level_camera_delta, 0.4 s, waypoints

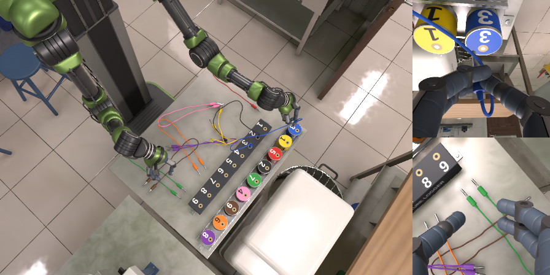R -165 1185 261, 17 91 -38, -96 7 -26, 35, tips 0 -27 146, 12 26 146, -12 26 146. L 403 1217 516, 47 83 -30, 63 -8 77, 0, tips 0 7 143, 12 2 142, -12 -14 147. Base. Camera 1369, 1 94 33, 100 -1 0

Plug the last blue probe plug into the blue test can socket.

R500500500t500500500i500501500m500500500 L530524509502507488500t500483491i500506497m500520491 B500500500
